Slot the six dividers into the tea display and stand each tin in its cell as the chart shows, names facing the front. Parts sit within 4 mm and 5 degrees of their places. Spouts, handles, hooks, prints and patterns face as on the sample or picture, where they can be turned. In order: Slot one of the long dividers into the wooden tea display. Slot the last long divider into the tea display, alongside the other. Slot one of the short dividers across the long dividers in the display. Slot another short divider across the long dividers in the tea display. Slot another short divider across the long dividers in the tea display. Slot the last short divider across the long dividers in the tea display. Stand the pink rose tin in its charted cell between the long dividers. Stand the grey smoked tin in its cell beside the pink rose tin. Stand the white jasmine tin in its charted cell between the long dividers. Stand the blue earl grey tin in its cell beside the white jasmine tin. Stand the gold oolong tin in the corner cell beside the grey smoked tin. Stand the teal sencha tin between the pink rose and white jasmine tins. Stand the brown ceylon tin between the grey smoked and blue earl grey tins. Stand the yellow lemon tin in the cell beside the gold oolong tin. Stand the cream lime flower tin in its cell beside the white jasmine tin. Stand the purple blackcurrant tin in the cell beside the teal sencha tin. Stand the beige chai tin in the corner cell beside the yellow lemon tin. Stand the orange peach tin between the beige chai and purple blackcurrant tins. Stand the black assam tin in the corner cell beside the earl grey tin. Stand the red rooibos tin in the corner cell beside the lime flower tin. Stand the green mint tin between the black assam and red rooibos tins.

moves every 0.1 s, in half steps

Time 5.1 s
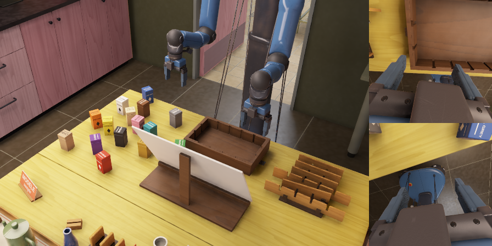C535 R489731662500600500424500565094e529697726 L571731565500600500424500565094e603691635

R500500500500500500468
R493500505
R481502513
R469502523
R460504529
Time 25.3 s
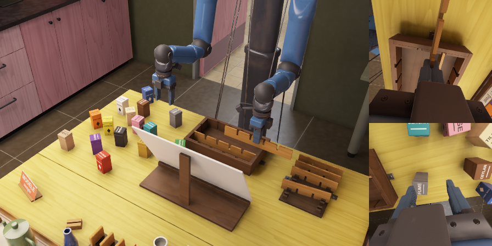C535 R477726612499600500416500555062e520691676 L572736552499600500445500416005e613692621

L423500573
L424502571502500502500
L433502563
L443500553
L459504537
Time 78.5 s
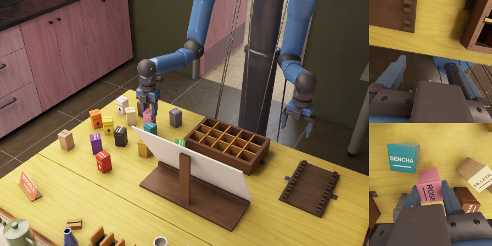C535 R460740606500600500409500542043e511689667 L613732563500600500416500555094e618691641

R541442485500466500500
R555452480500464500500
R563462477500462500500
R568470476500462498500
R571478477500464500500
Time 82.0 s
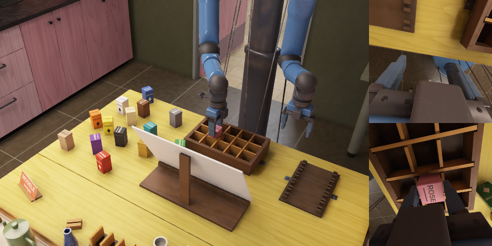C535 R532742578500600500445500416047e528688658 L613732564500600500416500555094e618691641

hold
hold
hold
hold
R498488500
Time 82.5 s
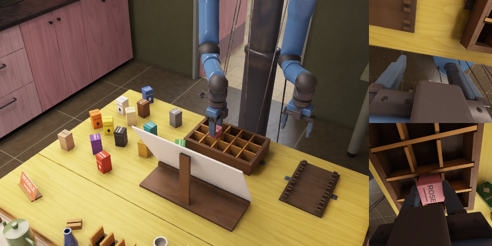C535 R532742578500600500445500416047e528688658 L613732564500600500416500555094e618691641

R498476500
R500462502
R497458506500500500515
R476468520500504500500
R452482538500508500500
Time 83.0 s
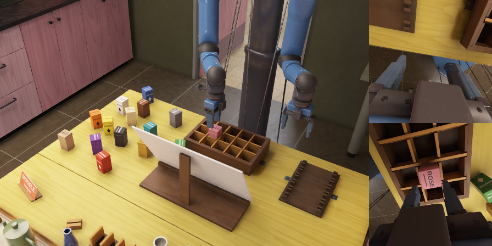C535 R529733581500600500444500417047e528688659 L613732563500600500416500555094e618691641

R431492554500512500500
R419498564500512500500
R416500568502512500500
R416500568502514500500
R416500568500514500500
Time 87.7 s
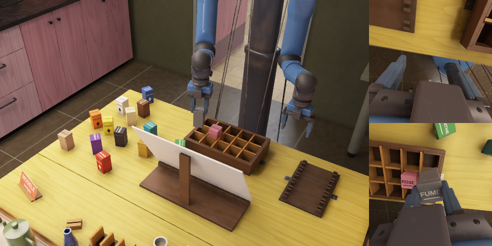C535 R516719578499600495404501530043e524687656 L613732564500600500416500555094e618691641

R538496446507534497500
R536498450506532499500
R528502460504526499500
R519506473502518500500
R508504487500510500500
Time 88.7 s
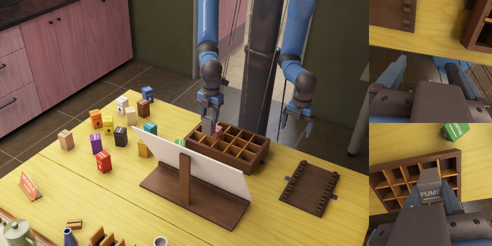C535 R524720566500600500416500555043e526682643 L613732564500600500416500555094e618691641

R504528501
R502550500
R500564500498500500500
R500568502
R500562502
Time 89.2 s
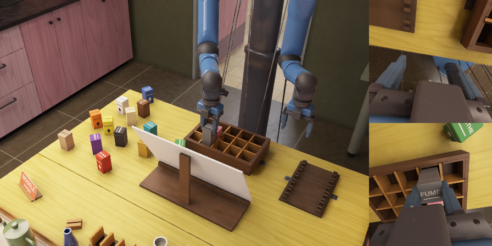C535 R525734566500600500416500555043e526683646 L613732564500600500416500555094e618691641

R500548500
R500534500
R502522500500500500510
R502510500500500500504
R500504500
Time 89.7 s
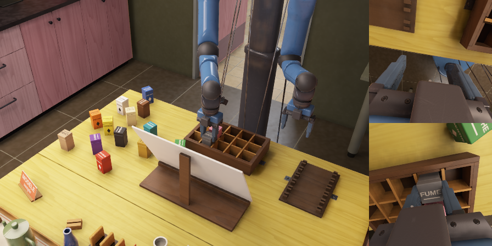C535 R525742566500600500416500555043e526683646 L613732564500600500416500555094e618691641

hold
hold
hold
hold
hold
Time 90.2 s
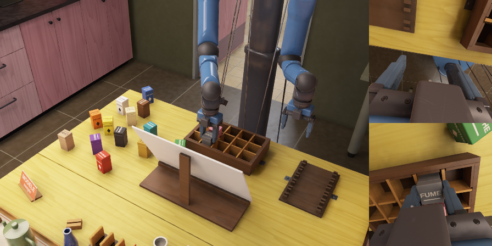C535 R525743566500600500416500555047e526683646 L613732563500600500416500555094e618691641

hold
hold
R500488500
R500476500
R500464500
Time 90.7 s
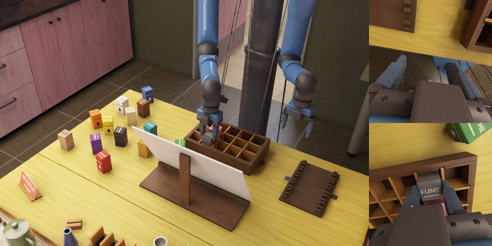C535 R525739566500600500416500555047e526683646 L613732563500600500416500555094e618691641

R497458504500498500515
R476466518500488500500
R453480536500478500500
R432492550500472500500
R418498558500468500500
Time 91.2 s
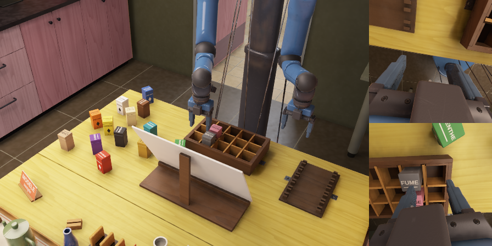C535 R513733575500600499408500539062e523686652 L613732563500600500416500555094e618691641

R413500561500464500500
R413500561502464500500
R413500561502464502500
R413500561500464502500
R413500561500464502500
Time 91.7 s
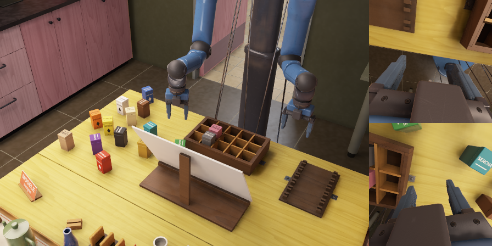C535 R490733592500600499400500506062e519689664 L613732563500600500416500555094e618691641

R413500563502464500500
R413500563502464500500
R413500561502464502500
R413500561500464502500
R413500561500464502500
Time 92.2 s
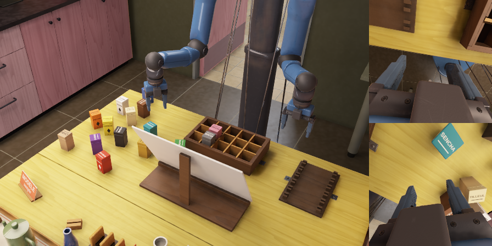C535 R466733610501600499404500472062e515690671 L613732564500600500416500555094e618691641

R413500561502464502500
R411500561502464502500
R411500561500464500500
R411500561500464500500
R414500559502464502500
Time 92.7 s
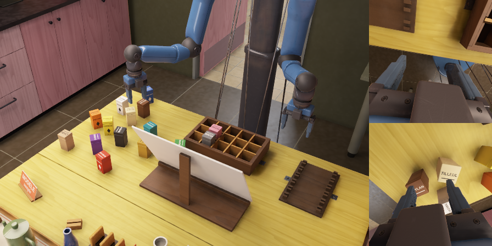C535 R442733627501600499419500441062e508689672 L613732564500600500416500555094e618691641

R416498558502466502500
R425498553502470502500
R437500545500474500500
R455506532500480500500
R470510521502486502500
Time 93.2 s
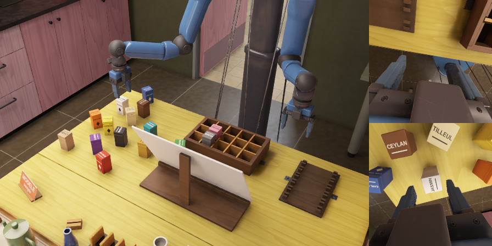C535 R426734639501600500436500423062e498686672 L613732564500600500416500555094e618691641

R486508510502492502500
R496502501
hold
hold
hold
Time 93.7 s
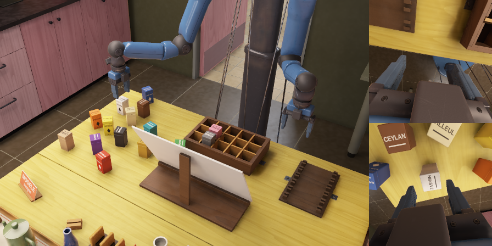C535 R425735640500600500437500422062e497686672 L613732564500600500416500555094e618691641

R500522500
R500542500500502500500
R500546500
R500540500
R500524500
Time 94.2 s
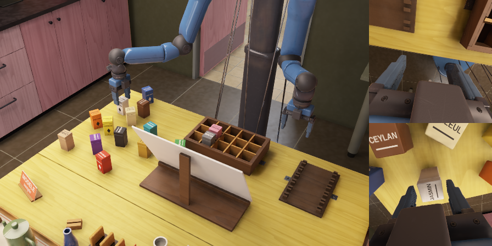C535 R425744640500600500437500423062e498686673 L613732564500600500416500555094e618691641

hold
hold
R500498500500500500460
R500500500500500500460
R500500500500500500460
hold
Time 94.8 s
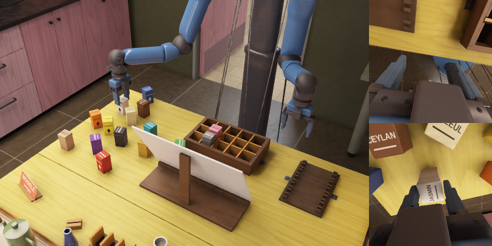C535 R424745640500600500437500423044e498686673 L613732564500600500416500555094e618691641

R500498500500500500460
R500498500500500500490
R500496500500500500490
R500486500500500500490
R500472500
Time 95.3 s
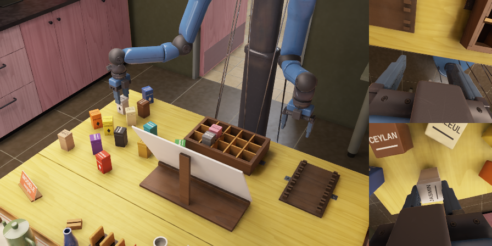C535 R424743640500600500437500423043e497686673 L613732564500600500416500555094e618691641

R500458500
R502448500
R500442500500502500500
R502440498500506500500
R514442492500518498500
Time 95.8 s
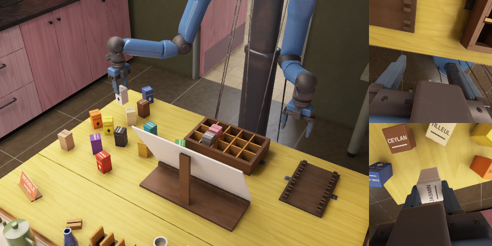C535 R425728640500600500434500425043e497686672 L613732564500600500416500555094e618691641

R527446485500530500500
R542458479497534504500
R553472475495534505500
R560482472493536505500
R562486471493536507500
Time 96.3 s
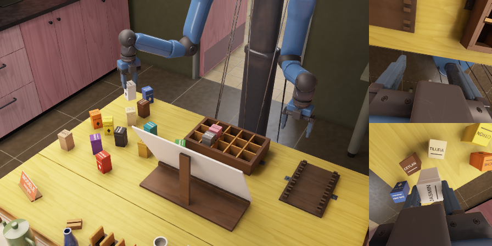C535 R438719633495600497413494451043e504688673 L613732564500600500416500555094e618691641

R562492471493536505500
R560494470494536501500
R559496468494536499500
R559500466494536497500
R561500467494536497500
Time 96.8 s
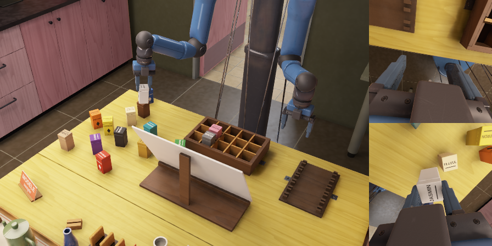C535 R455718624492600494402491483043e514691675 L613732564500600500416500555094e618691641

R561500469494536497500
R559500468494538497500
R559498468493538495500
R559498468495536495500
R559500468495536495500
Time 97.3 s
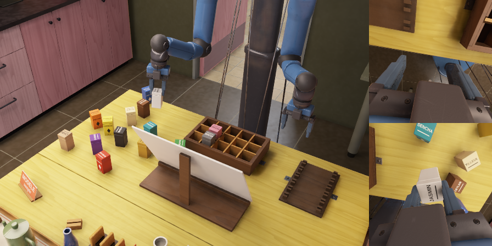C535 R471718615493599492402494519043e520692677 L613732564500600500416500555094e618691641

R559500466495536495500
R559500466495536493500
R559500468497538493500
R559498468497538493500
R559498466497536493500
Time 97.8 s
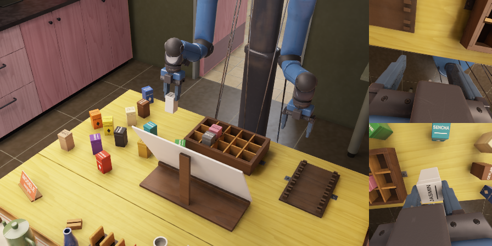C535 R487718605495599491414500552043e522692677 L613732564500600500416500555094e618691641

R557500466497536493500
R557500468497536493500
R559498468497536493500
R559498466497538493500
R557498466499538494500
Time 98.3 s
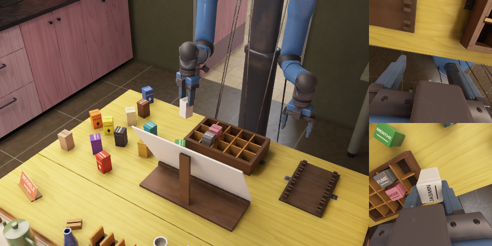C535 R503718596497599490438505578043e523691673 L613732564500600500416500555094e618691641

R557498466499536494500
R559498466499536494500
R559500466499536492500
R560498464501538494500
R560498464503538494500
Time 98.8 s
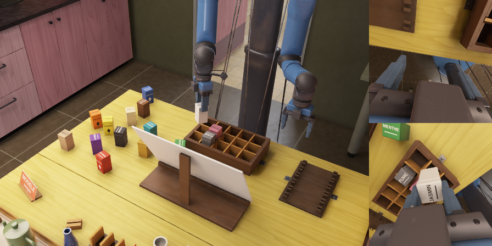C535 R519718586498600492469507595043e525690666 L613732564500600500416500555094e618691641

R560498464503536494500
R559500466503536494500
R559498466503536496500
R558498464505538497500
R558498462507538497500
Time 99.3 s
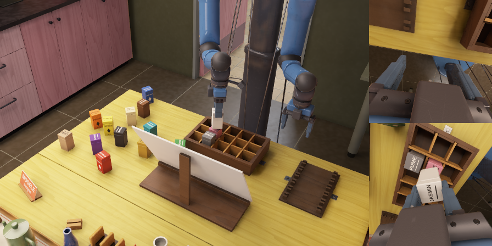C535 R535718576500600496503504600043e529687654 L613732564500600500416500555094e618691641

R558500462506536499500
R560504464506536499500
R559508466504536499500
R559512468500536500500
R554520471498536500500
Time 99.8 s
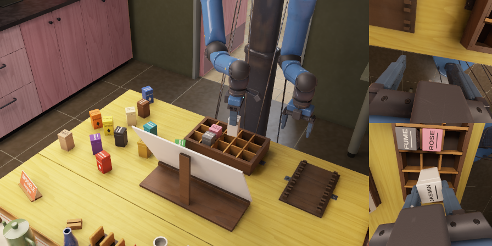C535 R551721566499600500537500593043e535681642 L613732563500600500416500555094e618691641

R546528474498534500500
R530532483500528500500
R516530491500522500500
R507518497
R500504500498504500500
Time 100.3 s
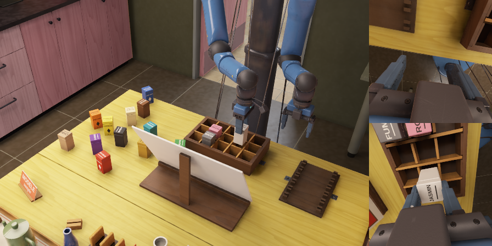C535 R557728562500600500555500584043e538678639 L613732563500600500416500555094e618691641

hold
hold
R500520500
R498540500
R498550500
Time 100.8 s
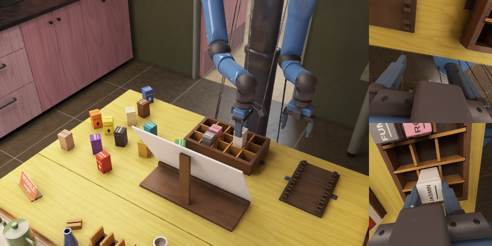C535 R557734562499600500555500583043e538679640 L613732564500600500416500555094e618691641

R498550500
R500540502
R500528502500500498510
R502516500500500498504
R500506500500500500500
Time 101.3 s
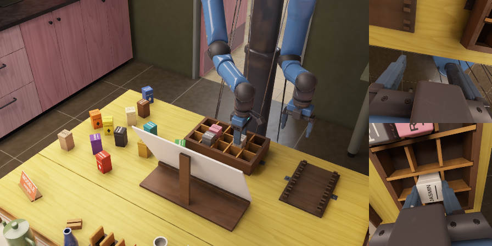C535 R557742562500600500555500583047e538679640 L613732564500600500416500555094e618691641

hold
hold
hold
hold
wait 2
R500488500
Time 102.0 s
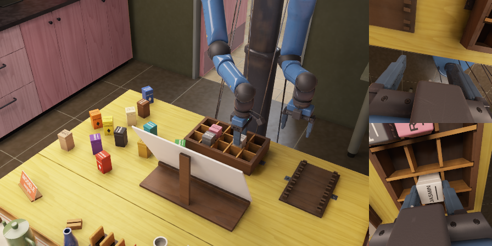C535 R556742562500600500555500584047e538679640 L613732564500600500416500555094e618691641

R500478500
R500466500
R497460504500500500515
R480466519500502500500
R460480539500504500500
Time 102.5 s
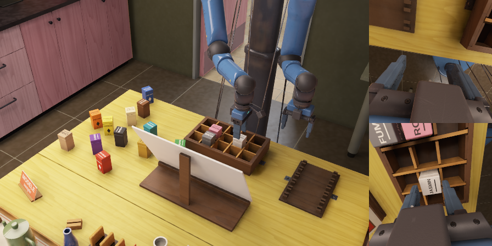C535 R555734564500600500555500583047e537680642 L613732563500600500416500555094e618691641

R441490556500508500500
R428496568502510500500
R424500571502508500500
R424502571500508500500
R424502571500510500500
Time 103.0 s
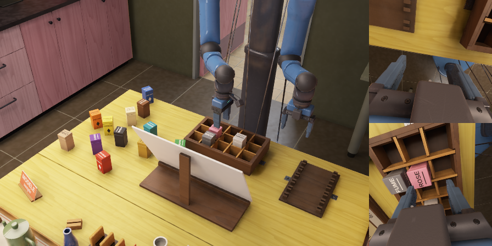C535 R536733582501600500562500579062e529688660 L613732564500600500416500555094e618691641

R426500572502508502500
R426500572502508502500
R424500571500510500500
R424500571500510500500
R423500573502508502500
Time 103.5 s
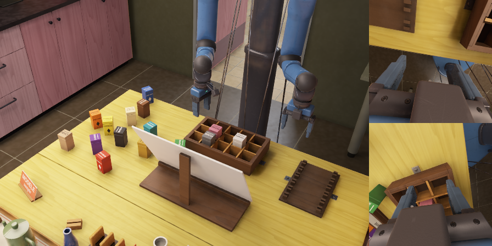C535 R518733600501600500568500574062e526692679 L613732564500600500416500555094e618691641

R424502571502508502500
R424502571500508500500
R424500571500508500500
R424500571502510502500
R422500571502510502500
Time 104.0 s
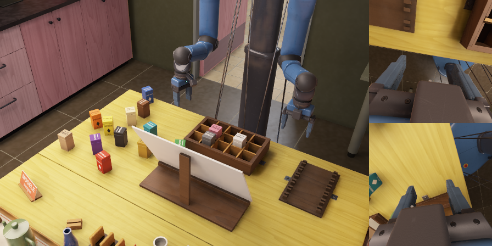C535 R498733620501600500573500568062e530692692 L613732564500600500416500555094e618691641

R422500571502508502500
R422502571502508502500
R422502571502508502500
R422500571502508500500
R422500571500510500500
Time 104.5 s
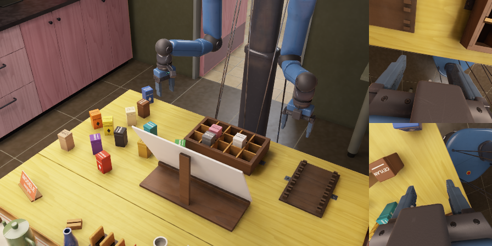C535 R475733642501600500579499561062e534692692 L613732564500600500416500555094e618691641

R422500569500510502500
R424500567502508502500
R432500561502506502500
R443502553502506500500
R457508537502506500500
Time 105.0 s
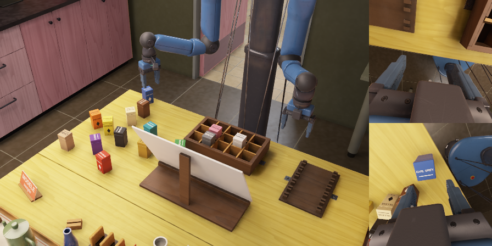C535 R457733660501600499584500555062e530692687 L613732564500600500416500555094e618691641

R471512523
R486508512
hold
hold
hold
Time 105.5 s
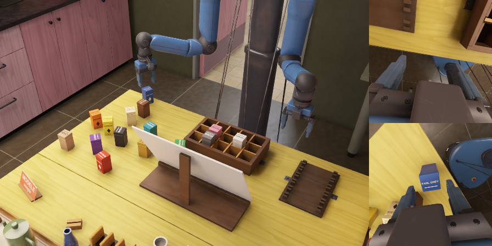C535 R453734663500600500584500554062e528692686 L613732564500600500416500555094e618691641

hold
R500522500
R498544500
R500548500
R500540500
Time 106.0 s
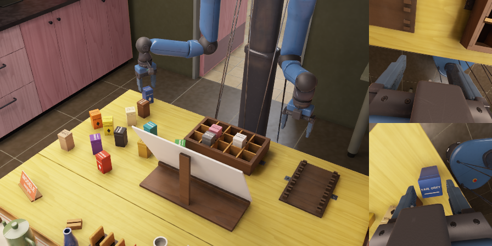C535 R453742663500600500584500554062e529692686 L613732564500600500416500555094e618691641

R502524500
hold
R500500500
R498500500500500502460
R500500500500500500460
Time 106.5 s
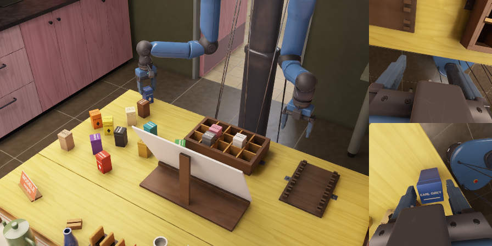C535 R453745663500600500584500554062e529692686 L613732564500600500416500555094e618691641

R500498500500500500460
hold
hold
R502500500500500500460
R502500500500500500490
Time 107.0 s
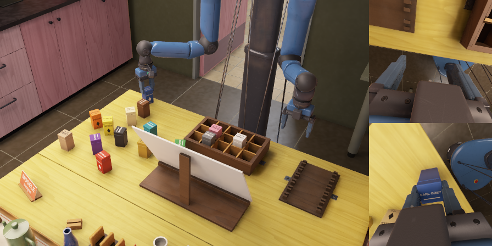C535 R453745663500600500584500554043e529692687 L613732564500600500416500555094e618691641

R500500500500500500490
R500498500500500500490
R500482498500496500500
R503464496500490500500
R510446488500482500500
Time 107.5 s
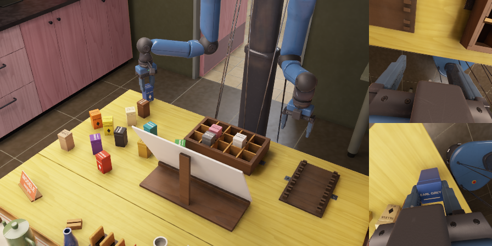C535 R454740662500600500582500558043e529692687 L613732564500600500416500555094e618691641

R520434477500474500500
R536432462500468500500
R551440446500466502500
R560452438497464506500
R565464435495464507500
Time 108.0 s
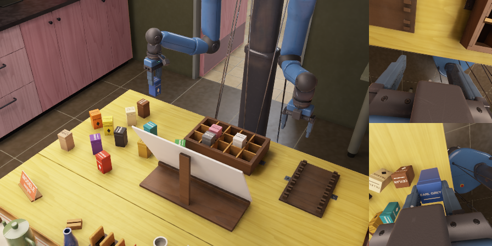C535 R466724649496600499559503580043e532692688 L613732564500600500416500555094e618691641

R568472431493464507500
R568478429493464505500
R568484427495464503500
R567488423496462501500
R568492421496462501500
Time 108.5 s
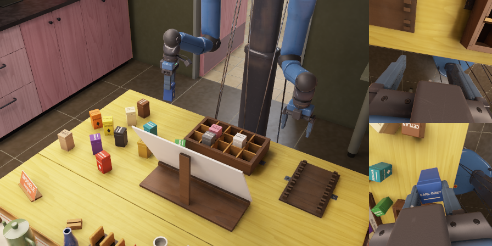C535 R484719629493599493528509596043e532692692 L613732564500600500416500555094e618691641

R567496423496462499500
R567498423496462499500
R568498421498462500500
R568500421500462500500
R568500419500462500500
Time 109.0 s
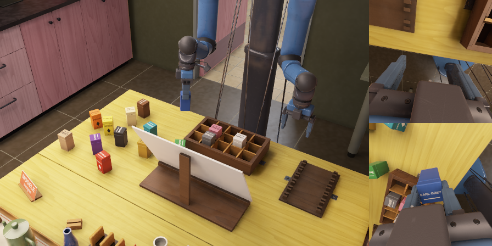C535 R502718608496599490492510599043e526692685 L613732564500600500416500555094e618691641

R568500419500462500500
R568500417500462498500
R568500417502464498500
R566498417504464501500
R566498417506462501500
